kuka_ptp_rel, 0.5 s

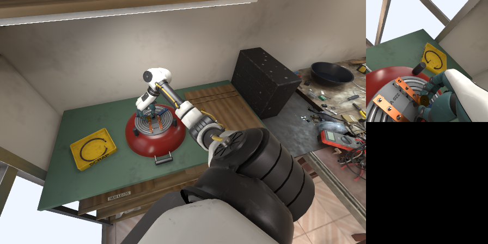R joints 28 31 81 63 -96 -63, 500 -348 142, -1 -1 -100, 41 91 -1, 17, tips 15 30 124, 24 62 125, 6 62 125, -10 41 61, -21 40 55. Torso joints 455. Base. Head -51 51. Camera 40 -64 732, 40 -49 -78, -78 -63 0

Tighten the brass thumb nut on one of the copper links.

PTP_REL {A1 -13.98, A2 -6.48, A3 19.24, A4 -36.28, A5 15.24, A6 58.75}
GRIP(1.9)
SET_index({index_x -0.5, index_y -1.0, index_z -0.3})
SET_ring({ring_x 0.1, ring_y 0.8, ring_z -3.2})
SET_little({little_x -0.1, little_y 1.3, little_z -2.0})
